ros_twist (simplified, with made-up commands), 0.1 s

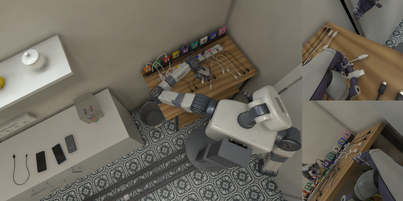R 346 -30 842, -4 100 2, 100 3 1, 96, tips 15 -12 123, 21 106 124, 4 106 125, -13 107 122, -28 104 102. L 374 284 877, -20 -1 -98, -43 90 8, 4, tips 19 -33 106, 18 -60 108, 6 -44 65, -9 -41 58, -21 -40 53. Base. Camera -270 212 2256, 23 25 -94, 42 -90 -13

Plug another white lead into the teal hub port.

right_twist: {linear: {x: 0.000, y: 0.000, z: 0.000}, angular: {x: 0.00, y: 0.00, z: 0.00}}
right_gripper: {position: 0.096}
right_thumb: {thumb_x: 0.000, thumb_y: 0.000, thumb_z: 0.000}
right_index: {index_x: 0.000, index_y: 0.000, index_z: 0.000}
right_middle: {middle_x: 0.000, middle_y: 0.000, middle_z: 0.000}
right_ring: {ring_x: 0.000, ring_y: 0.000, ring_z: 0.000}
right_little: {little_x: 0.000, little_y: 0.000, little_z: 0.000}
left_twist: {linear: {x: 0.101, y: 0.116, z: 0.040}, angular: {x: 0.71, y: -0.77, z: 0.33}}
left_gripper: {position: 0.001}
left_thumb: {thumb_x: 0.000, thumb_y: 0.000, thumb_z: 0.000}
left_index: {index_x: 0.000, index_y: 0.000, index_z: 0.000}
left_middle: {middle_x: 0.000, middle_y: 0.000, middle_z: 0.000}
left_ring: {ring_x: -0.009, ring_y: -0.016, ring_z: -0.007}
left_little: {little_x: 0.000, little_y: 0.000, little_z: 0.000}
cmd_vel: {linear: {x: 0.000, y: 0.000}, angular: {z: 0.00}}
